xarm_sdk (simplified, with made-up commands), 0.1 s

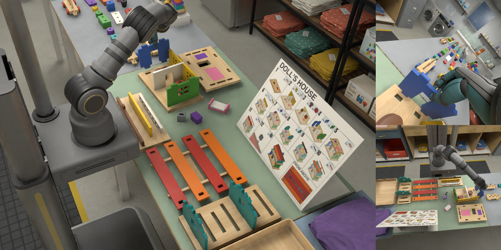R 430 384 139, 0 0 -100, -7 100 0, 5, tips 12 31 105, 20 48 106, 5 48 106. Base. Camera -93 -981 1103, 32 64 -70, 90 -45 0
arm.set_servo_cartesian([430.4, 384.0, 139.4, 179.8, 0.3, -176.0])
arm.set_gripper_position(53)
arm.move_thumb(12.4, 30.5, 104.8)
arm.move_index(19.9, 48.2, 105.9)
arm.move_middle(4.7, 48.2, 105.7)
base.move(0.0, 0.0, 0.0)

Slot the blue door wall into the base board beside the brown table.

arm.set_servo_cartesian([430.0, 384.0, 130.4, 179.7, 0.4, -176.1])
arm.set_gripper_position(0)
arm.move_thumb(13.2, 37.3, 102.6)
arm.move_index(19.2, 44.1, 104.6)
arm.move_middle(5.3, 44.9, 104.6)
base.move(-0.1, 0.0, 0.0)
